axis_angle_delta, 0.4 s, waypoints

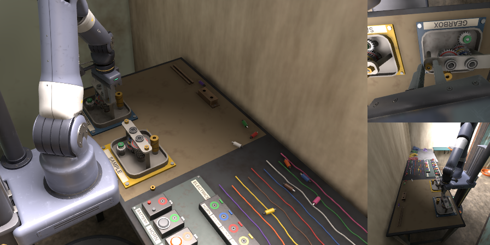R 293 274 119, 0 0 -100, -23 97 0, 22. Base. Camera -48 -752 939, 40 63 -67, 85 -53 1

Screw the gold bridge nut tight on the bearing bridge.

position: 0.0 -0.1 0.0; rotation: 0.00 0.00 1.00 49.8
base: 0.0 0.0 0.0
